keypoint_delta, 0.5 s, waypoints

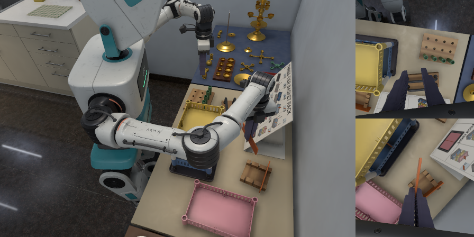R 236 720 570, 1 100 0, 98 -1 20, 3. L 80 646 910, 0 100 1, 3 -1 100, 30. Base. Camera 969, -4 73 68, 100 5 0

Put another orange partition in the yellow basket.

R398487556508499492489499508 L500500500 B500500500
